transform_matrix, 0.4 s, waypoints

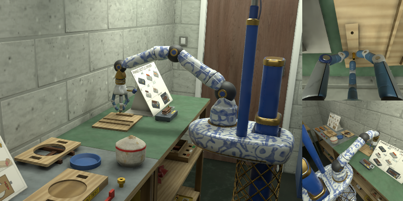R 655 37 51, 0 -1 -100, 47 88 -1, 23, tips 0 -20 147, 17 10 147, -17 10 146. Base. Camera -245 1772 619, 36 -90 -26, -92 -38 3
matrix: -0.885 0.466 -0.001 0.655 0.466 0.885 -0.008 0.037 -0.003 -0.008 -1.000 0.051; gripper: 0.023; thumb: 0.000 -0.020 0.147; index: 0.017 0.010 0.147; middle: -0.017 0.010 0.146
base: 0.000 0.000 0.000

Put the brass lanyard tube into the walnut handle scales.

matrix: -0.885 0.465 0.000 0.655 0.465 0.885 -0.008 0.037 -0.003 -0.007 -1.000 0.050; gripper: 0.010; thumb: 0.000 -0.012 0.148; index: 0.011 0.007 0.148; middle: -0.011 0.007 0.147
